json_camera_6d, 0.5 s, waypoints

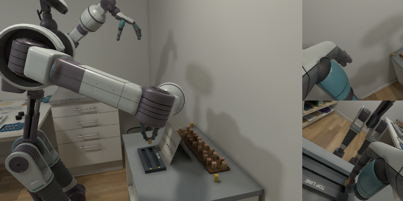R -8 193 1170, 1 96 29, -98 6 -17, 4, tips 21 41 153, 24 73 155, 9 56 79. L -151 -425 1501, 3 96 29, -97 10 -20, 119, tips 21 14 152, 30 -130 154, 6 -130 154. Base. Camera 619, -3 -95 -30
{"right": {"position": [-0.008, 0.193, 1.170], "rotation": [0.177, 0.280, -0.943, -0.984, 0.062, -0.167], "gripper": 0.004, "thumb": [0.021, 0.041, 0.153], "index": [0.024, 0.073, 0.155], "middle": [0.009, 0.056, 0.079]}, "left": {"position": [-0.151, -0.425, 1.501], "rotation": [0.223, 0.279, -0.934, -0.974, 0.098, -0.203], "gripper": 0.119, "thumb": [0.021, 0.014, 0.152], "index": [0.030, -0.130, 0.154], "middle": [0.006, -0.130, 0.154]}, "base": [0.000, 0.000, 0.000]}

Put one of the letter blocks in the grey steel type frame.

{"right": {"position": [-0.004, 0.217, 1.176], "rotation": [0.162, 0.293, -0.942, -0.985, 0.100, -0.138], "gripper": 0.000, "thumb": [0.024, 0.052, 0.150], "index": [0.026, 0.063, 0.151], "middle": [0.009, 0.056, 0.079]}, "left": {"position": [-0.151, -0.425, 1.501], "rotation": [0.223, 0.279, -0.934, -0.974, 0.098, -0.203], "gripper": 0.119, "thumb": [0.021, 0.014, 0.152], "index": [0.030, -0.130, 0.154], "middle": [0.006, -0.130, 0.154]}, "base": [0.000, 0.000, 0.000]}
